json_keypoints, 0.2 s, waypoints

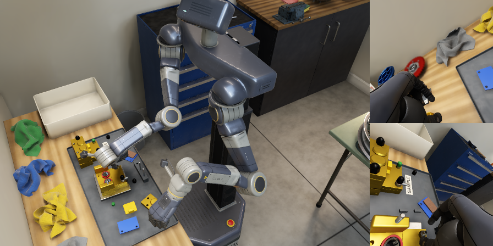R 453 -51 87, -3 -5 -100, -56 -83 6, 14, tips 17 26 125, 15 66 126, 6 43 73, -10 41 64, -22 40 59. L 425 354 195, 0 0 -100, -98 -17 0, 12, tips 15 -28 124, 15 -66 126, 6 -43 74, -10 -40 66, -22 -39 60. Base. Camera 638 915 1272, -34 -62 -71, -88 48 0
{"right": {"points": [457.0, -44.0, 206.6, 462.6, -36.6, 85.8, 443.8, -64.5, 87.9], "thumb": [16.9, 25.6, 124.8], "index": [15.2, 65.8, 125.5], "middle": [6.0, 42.8, 73.3], "ring": [-10.3, 40.8, 63.7], "little": [-21.8, 39.6, 58.5]}, "left": {"points": [425.1, 353.2, 315.1, 409.7, 350.8, 195.1, 440.7, 356.3, 195.1], "thumb": [15.2, -27.9, 124.5], "index": [15.3, -65.6, 125.8], "middle": [6.4, -43.3, 74.3], "ring": [-9.9, -40.2, 66.5], "little": [-21.5, -39.2, 59.9]}, "base": [0.0, 0.0, 0.000]}

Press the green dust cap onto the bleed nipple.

{"right": {"points": [451.6, -50.1, 216.0, 454.7, -42.5, 95.2, 444.1, -72.6, 97.2], "thumb": [15.6, 27.6, 124.4], "index": [15.0, 65.9, 125.4], "middle": [5.8, 43.0, 73.4], "ring": [-10.3, 40.9, 65.0], "little": [-20.8, 39.6, 59.4]}, "left": {"points": [424.4, 353.2, 315.5, 409.1, 351.0, 195.5, 440.0, 356.4, 195.5], "thumb": [15.2, -27.1, 124.1], "index": [15.2, -65.4, 125.8], "middle": [6.4, -43.2, 74.4], "ring": [-9.9, -40.3, 66.6], "little": [-21.1, -39.5, 59.5]}}
